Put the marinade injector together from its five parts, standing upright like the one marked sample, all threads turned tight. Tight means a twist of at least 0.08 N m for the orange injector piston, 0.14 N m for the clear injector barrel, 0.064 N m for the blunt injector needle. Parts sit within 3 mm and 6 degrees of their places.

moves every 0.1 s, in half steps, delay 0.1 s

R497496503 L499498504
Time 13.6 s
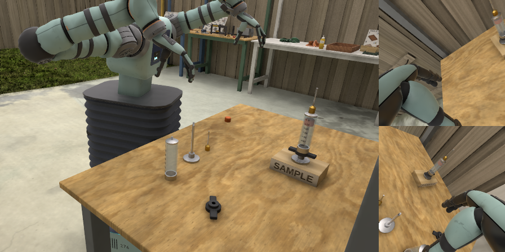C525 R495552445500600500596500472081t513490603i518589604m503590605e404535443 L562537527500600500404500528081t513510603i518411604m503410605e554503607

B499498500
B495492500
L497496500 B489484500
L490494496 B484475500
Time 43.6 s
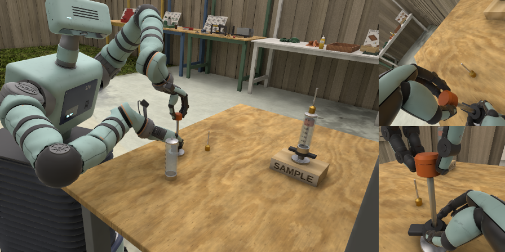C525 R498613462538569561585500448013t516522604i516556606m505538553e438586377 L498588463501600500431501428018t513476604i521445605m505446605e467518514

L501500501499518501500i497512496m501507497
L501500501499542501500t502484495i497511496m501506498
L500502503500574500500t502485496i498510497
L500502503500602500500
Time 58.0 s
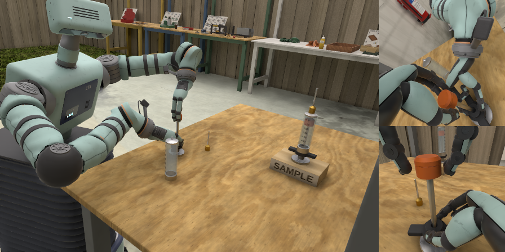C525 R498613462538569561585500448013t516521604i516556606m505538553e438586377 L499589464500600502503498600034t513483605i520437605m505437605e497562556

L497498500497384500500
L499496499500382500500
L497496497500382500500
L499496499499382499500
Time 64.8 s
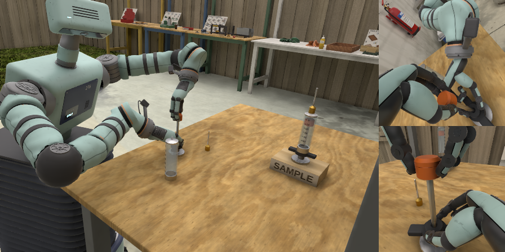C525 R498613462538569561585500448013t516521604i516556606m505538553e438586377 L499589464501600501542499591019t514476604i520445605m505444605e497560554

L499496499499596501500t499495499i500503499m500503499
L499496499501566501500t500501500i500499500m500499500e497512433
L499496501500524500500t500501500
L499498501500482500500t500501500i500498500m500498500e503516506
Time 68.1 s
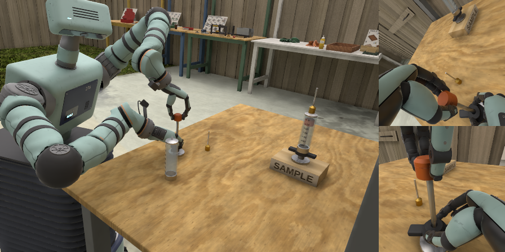C525 R498613462538569562585500448013t516521604i516556606m505538553e438586377 L498589463500600500402500478020t514477604i519444605m505445606e477521529

L499498501499616501500
L500498503499616501500
L500498503499618501500
L500498503499618501500
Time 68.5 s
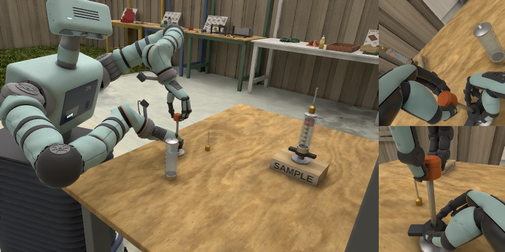C525 R498613462537569562585500448013t516521604i516556606m505538553e438586377 L498589463500600501421499562020t513477604i520445605m506445606e490538551

L500498503499616501500
L501498501500616503500
L501498501500618503500
L500498500499618504500
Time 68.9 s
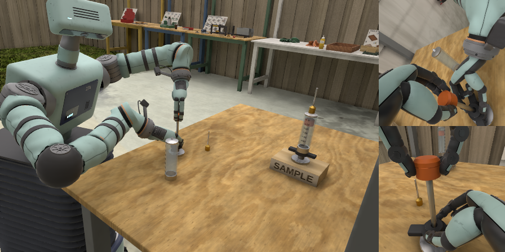C525 R498613462538569562585500448013t516521604i516556606m505538553e438586377 L499589464501600501498499600020t514477604i520445605m506444606e495555558

L499498499500618503500
L499498499500608503500t499492498i499503499m499506498
L497498500501580501500t500498500i500501500m500502500
L497498500501546501500t500501500i500499500m500499500e497514448
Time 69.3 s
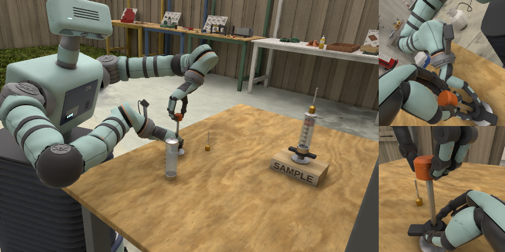C525 R498613462538569562585500448013t516521604i516556606m505538553e438586377 L499589464501600499575500566020t514477604i520444605m506444606e498564544

L497498500501502501500t500502500i500499500
L499498501503462500500t500502500i500498500m500498500
L499498501503428500500t500502500i500498500m500497500
L499498501501406501500t499505500i500494500m500493499
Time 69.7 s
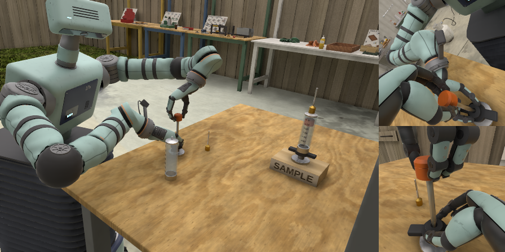C525 R498613462538569562585500448013t516521604i516556606m505538553e438586377 L499589463500600500579500562024t514479604i520442605m506442606e498566542

L499498501499398501500m500494499
L499496501497396500500t499504500i500497500m500497499
L497496500497396500500e489460541
L497498500499396501500
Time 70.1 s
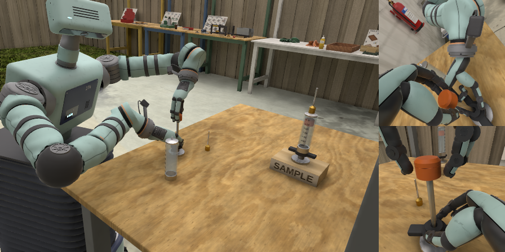C525 R498613462538569562585500448013t516521604i516556606m505538553e438586377 L499589463500600501516499599034t513483604i521437605m506436605e497562556

L497498500499398501500
L497496500500398500500
L497496500500396500500
L499498499500396500500t500495500i499503500m500504500
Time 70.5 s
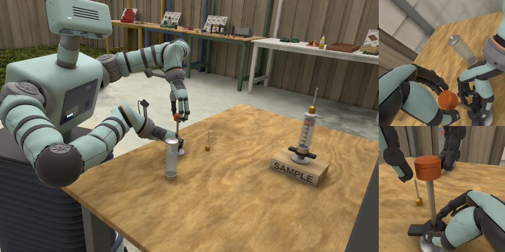C525 R498613462538569561585500448013t516521604i516556606m505538553e438586377 L499589464499600500442499581035t513484604i521437605m506436605e494548557

L499498499501396499500t500494500i499505500m500505500
L497496500501404499500m500505500
L499496501500428497500t500496500i500504500m500505500
L499496501501452499500t500496500i500504500m500505500
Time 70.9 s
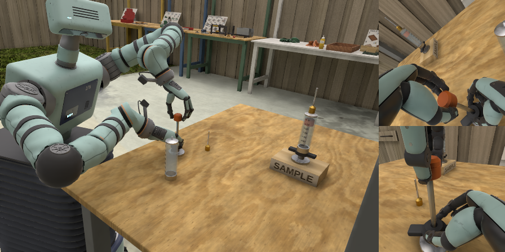C525 R498613462538569562585500448013t516521604i516556606m505538553e438586377 L499589463499600499402499518026t513479604i520441605m506441605e487532541

L499496501501476499500t500501500i500504500m500505500
Lt500499500i501500500m500501500
Lt501494498i500502499m499503498
L499498501t502487497i499504499m499505498
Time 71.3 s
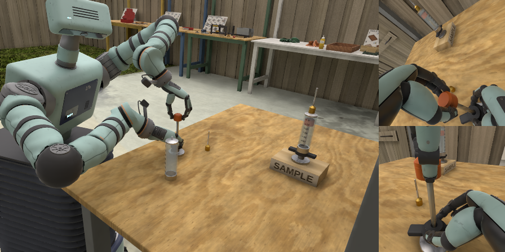C525 R498613462538569562585500448013t516521604i516556606m505538553e438586377 L499589463500600499400500496023t512479605i520444605m506443606e483527535

Lt502485496i499506498m499506497
Lm500506498
R499506501 L499498501500514500500t502482495i499509498m500508497
R499508501 L499498501500532500500t502481494m500508497
L500498503501558501500t502481494i498510498m500509497
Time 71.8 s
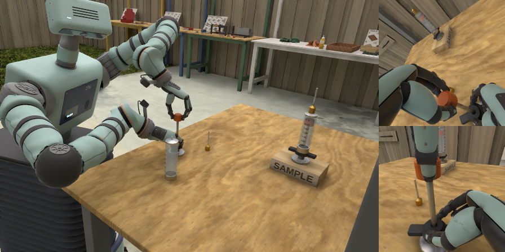C525 R498613462538569562585500448013t516521604i516556606m505538553e438586377 L498589463500600500400500504020t513476604i520444605m505444605e484528536

R500508503 L501498501501586501500i498510497
L501498501499598501500
L500498503499602501500
L500498503500604500500
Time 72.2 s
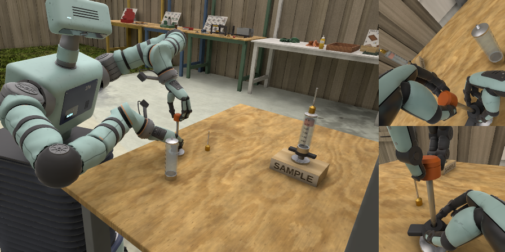C525 R498613462538569562585500448013t516521604i516556606m505538553e437586377 L498589463500600501423499563019t513476604i519444605m505445605e491540550

L500498500499604501500
L500498500499602501500
L500498500499602501500
L500498500500604503500
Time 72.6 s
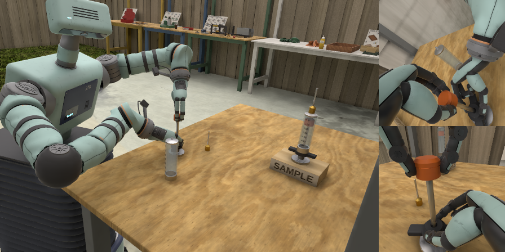C525 R498613462538569562585500448013t516521604i516556606m505538553e437586377 L499589463501600501490499599019t513476604i519444605m505445605e496556559

L500498500500604503500
L499498501499604501500
L499498501500602500500t501483494i499509497
L497498500500584500500t500492498i500505499m500504499
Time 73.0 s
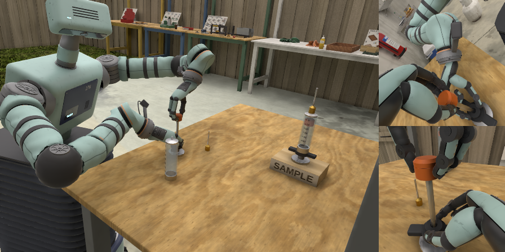C525 R498613462538569562585500448013t517521604i516556606m505538553e438586377 L499589464500600500564500577019t514476604i519444605m505445605e498566549

L497498500500560500500t499500500i500501500m501500500
L499498501501522499500t498501500i500499500m501498500
L499498501503480500500t497502500i500498500m500498500
L500498503503444500500t497502500i500497500m500497500
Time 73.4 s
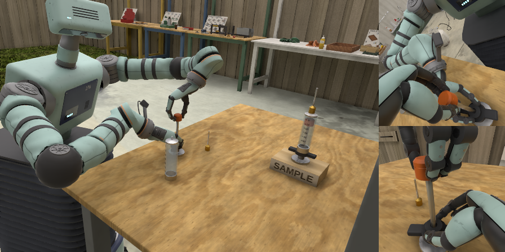C525 R498613462538569562585500448013t517521604i516556606m505538553e438586377 L499589463500600499586500551022t516478605i520443605m506443605e498566539

L501498501500416500500t498503500i500496500m500496500
L500498500500402500500t499506500i500495500m500494500
L499496501500398500500m500496500
L499496501497396500500i500498500
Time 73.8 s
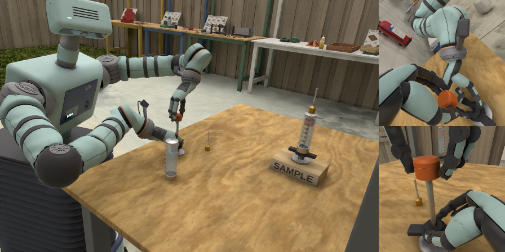C525 R498613462538569562585500448013t517521604i516556606m505538553e437586377 L499589463500600502536498593032t513482605i520438605m506438605e498565551

L499498501497398500500e488456534
L499498501497398500500
L500496500499398499500t500498500i500501500m500502500
L499496499500400500500t500494500i500505500m500506500
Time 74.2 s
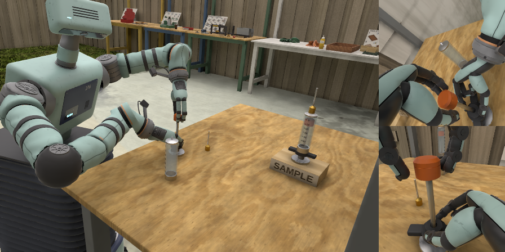C525 R498613462538569562585500448013t517521604i516556606m505538553e437586377 L499590464499600501460499592035t512485605i520437605m506437606e495554559

L499496499500400500500
L500496500499416499500t500495500i500505500m500506500
L500496500500438497500t500495500i500505500m500506500
L500498500501464499500t501500500i500505500m500506500
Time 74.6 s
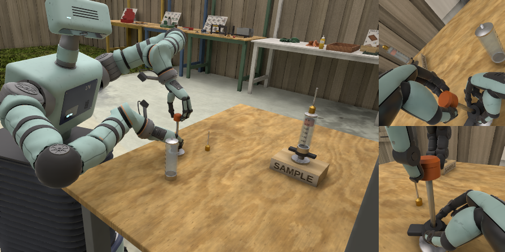C525 R498613462538569562585500448013t517521604i516556606m505538553e438586377 L498589463499600499412500547024t512479605i520442605m506443606e491539550

Lt501500500i500505500m500501500
Lt501496499i500501500m500502499
L499498501t502487497i499503499m499505498
Lt503482495i499506498m499508497
hold
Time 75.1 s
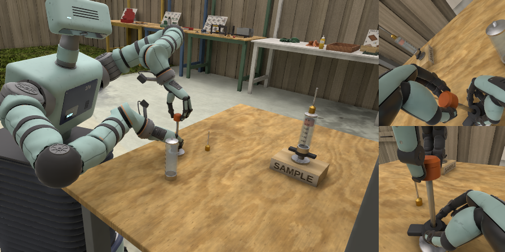C525 R498613462538569562585500448013t517521604i516556606m505538553e437586377 L499589463500600500407500538020t511478604i520445605m505446606e489536546

Lt503483495i499507497m500509496
L499498499t504482495i499508497m500510496
Lt504480494i499509497
Lm499510496
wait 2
L500498500500518500500
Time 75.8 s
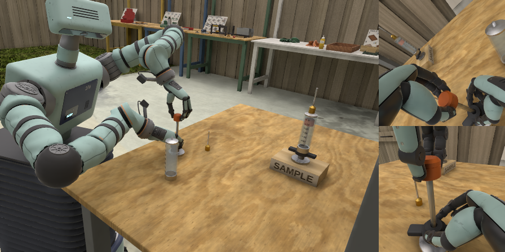C525 R498613462538569562585500448013t517521604i516556606m505538553e437586377 L498589463500600500407500538019t511477604i520446605m505446605e489536546

L500498500500540500500
L500498500500568500500
L500498500499590501500
L500498500499600501500
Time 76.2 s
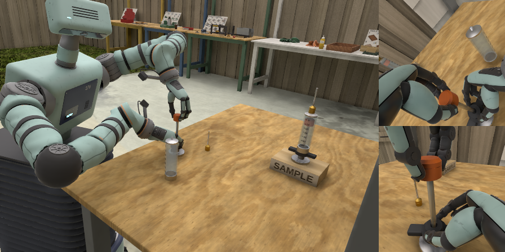C525 R498613462538569562585500448013t517521604i516556606m505538553e437586377 L499589463500600501423499563018t515477604i520445605m504448605e492542552

L500498500500602500500t497480494i498511497
L497498500500604500500
L497498500499604501500t493481493m501507497
L499498501499604501500
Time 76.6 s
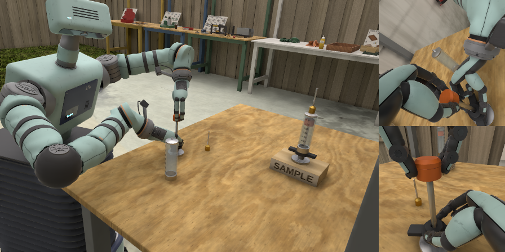C525 R498613461538569561585500448013t516521604i516555606m505538553e437586377 L499589463500600501498499600018t519476605i519444605m504448605e496557558

L499498501499602499500t491481493i500513496
L499498501499592499500
L500498500500578500500
L499498499501564499500
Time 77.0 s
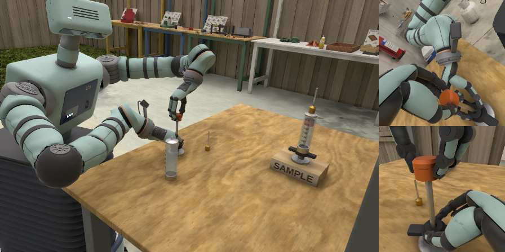C525 R498613462538569561585500448013t517521604i516555606m505538553e438586377 L499589463499600499564501577018t515476604i520444605m505447605e498566548

L497498500503550497500t495481493i498511497
L499498501503538497500
R499508504 L499498501501526499500
L500498503501514499500
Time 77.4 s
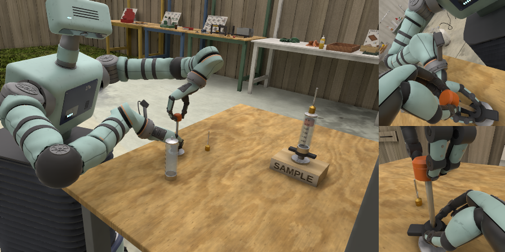C525 R498613462538569561585500448013t517521604i516555606m505538553e438586377 L499589463500600499586501551018t514477604i520445605m505447605e498566538

Lt496486495i499508497m500506497
L499498501501496499500t498495499i500503499m500502499
L499498501501488499500t500501500i500499500m500499500
L500498503500484500500t500501500
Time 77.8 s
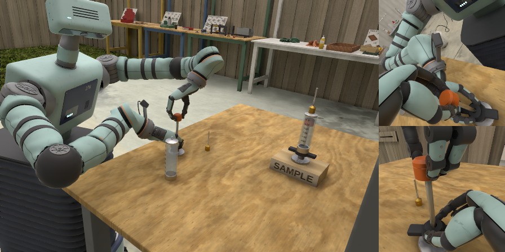C525 R498613462538569561585500448013t517521604i516555606m505538553e438586377 L499589463500600500587500550020t514478605i520444605m505447605e497565537

L500498503500482500500t500501500i500498500m500498500
L499498501500488500500t500502500i500498500m500497500
Lt500505500i500494500m500492500
Lt499509500i500493500m500489500
